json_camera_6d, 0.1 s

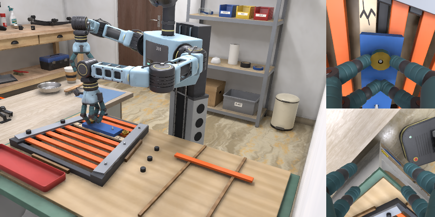R -406 -205 1487, -4 93 38, 97 -6 25, 60, tips 19 -38 131, 19 38 131, -19 37 131, -19 -38 131. L -281 48 1215, 4 94 34, 45 -32 83, 19, tips 18 18 129, 19 -18 130, -19 -5 125, -19 4 126. Base. Camera 587, 4 -92 -38
{"right": {"position": [-0.406, -0.205, 1.487], "rotation": [-0.254, -0.373, 0.892, 0.966, -0.059, 0.250], "gripper": 0.060, "thumb": [0.019, -0.038, 0.131], "index": [0.019, 0.038, 0.131], "middle": [-0.019, 0.037, 0.131], "ring": [-0.019, -0.038, 0.131]}, "left": {"position": [-0.281, 0.048, 1.215], "rotation": [-0.891, -0.117, 0.439, 0.452, -0.321, 0.832], "gripper": 0.019, "thumb": [0.018, 0.018, 0.129], "index": [0.019, -0.018, 0.130], "middle": [-0.019, -0.005, 0.125], "ring": [-0.019, 0.004, 0.126]}, "base": [0.000, 0.000, 0.000]}

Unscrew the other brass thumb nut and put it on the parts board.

{"right": {"position": [-0.407, -0.205, 1.486], "rotation": [-0.254, -0.374, 0.892, 0.966, -0.059, 0.250], "gripper": 0.060, "thumb": [0.019, -0.038, 0.131], "index": [0.019, 0.038, 0.132], "middle": [-0.019, 0.038, 0.131], "ring": [-0.019, -0.038, 0.131]}, "left": {"position": [-0.279, 0.044, 1.225], "rotation": [-0.978, 0.128, -0.165, -0.201, -0.379, 0.903], "gripper": 0.005, "thumb": [0.018, -0.019, 0.103], "index": [0.019, 0.032, 0.082], "middle": [-0.019, 0.031, 0.089], "ring": [-0.019, -0.031, 0.090]}, "base": [0.000, 0.000, 0.000]}
